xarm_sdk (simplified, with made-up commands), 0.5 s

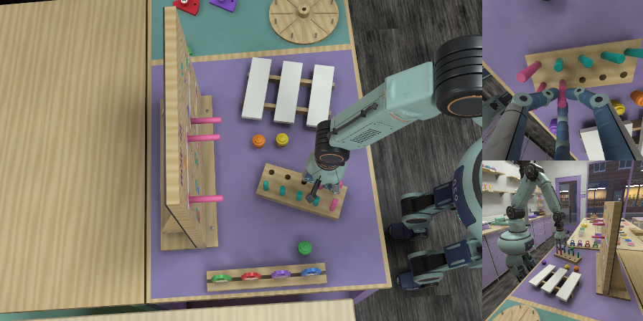R 418 -68 88, 0 0 -100, 50 -87 0, 12, tips 0 -15 146, 11 7 146, -12 7 146. Base. Camera 573 342 1368, 3 -35 -94, -100 6 -6
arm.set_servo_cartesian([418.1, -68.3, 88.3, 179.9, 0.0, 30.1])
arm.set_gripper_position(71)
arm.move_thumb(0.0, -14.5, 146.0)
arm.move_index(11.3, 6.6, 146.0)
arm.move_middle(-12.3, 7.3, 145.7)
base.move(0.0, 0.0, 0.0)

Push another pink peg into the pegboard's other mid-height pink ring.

arm.set_servo_cartesian([418.1, -68.3, 88.6, 179.9, 0.0, 30.1])
arm.set_gripper_position(100)
arm.move_thumb(0.0, 9.7, 131.3)
arm.move_index(-17.6, -9.9, 122.4)
arm.move_middle(16.6, -9.2, 123.1)
